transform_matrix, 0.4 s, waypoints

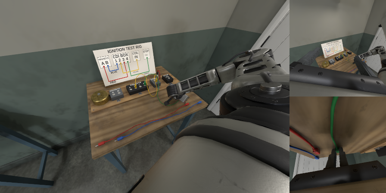R 293 -557 17, 0 -72 -70, 100 0 0, 11. L 279 92 546, 60 -78 -18, -80 -58 -17, 110. Base. Head -40 45. Camera 102 -52 499, 54 -46 -71, -65 -76 0
right matrix: -0.001 1.000 -0.003 0.293 0.699 -0.001 -0.715 -0.557 -0.715 -0.003 -0.699 0.017; gripper: 0.011
left matrix: -0.027 -0.800 0.600 0.279 -0.241 -0.577 -0.780 0.092 0.970 -0.166 -0.178 0.546; gripper: 0.110
base: 0.000 0.000 0.000
head: -0.702 0.786

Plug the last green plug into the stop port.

right matrix: 0.041 0.999 0.008 0.293 0.696 -0.023 -0.717 -0.552 -0.717 0.035 -0.697 0.032; gripper: 0.000
left matrix: -0.027 -0.800 0.599 0.279 -0.241 -0.577 -0.780 0.092 0.970 -0.166 -0.178 0.546
head: -0.701 0.786
